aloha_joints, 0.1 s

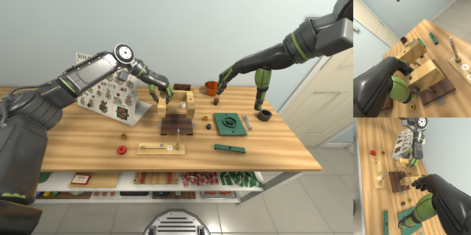R joints 131 62 -96 118 114 -70 13, 382 -169 295, 0 1 -100, 67 74 0, 93, tips 15 -7 124, 21 100 126, 4 101 125, -12 102 122, -28 101 104. L joints 89 30 -78 72 118 -72 -51, 541 62 159, 0 -11 -99, 0 99 -11, 24, tips 15 -27 124, 24 -66 125, 6 -66 125, -10 -43 56, -22 -42 51. Torso joints 410. Base. Head 0 46. Camera 104 -1 500, 70 0 -72, 0 -100 0
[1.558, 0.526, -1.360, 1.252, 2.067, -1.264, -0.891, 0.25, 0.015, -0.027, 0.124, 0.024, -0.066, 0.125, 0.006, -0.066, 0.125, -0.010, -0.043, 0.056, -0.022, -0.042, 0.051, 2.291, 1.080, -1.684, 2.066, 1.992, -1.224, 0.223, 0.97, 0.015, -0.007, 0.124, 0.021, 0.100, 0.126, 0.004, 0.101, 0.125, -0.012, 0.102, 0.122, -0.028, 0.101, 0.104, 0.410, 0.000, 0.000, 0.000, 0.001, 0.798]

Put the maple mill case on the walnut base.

[1.530, 0.531, -1.359, 1.263, 2.056, -1.243, -0.902, 0.09, 0.018, -0.049, 0.117, 0.022, -0.052, 0.121, 0.006, -0.054, 0.120, -0.010, -0.043, 0.056, -0.021, -0.041, 0.052, 2.249, 1.094, -1.684, 2.041, 2.007, -1.213, 0.123, 0.75, 0.015, 0.005, 0.124, 0.021, 0.089, 0.126, 0.004, 0.089, 0.125, -0.012, 0.091, 0.122, -0.027, 0.094, 0.107, 0.410, 0.000, 0.000, 0.000, 0.002, 0.798]
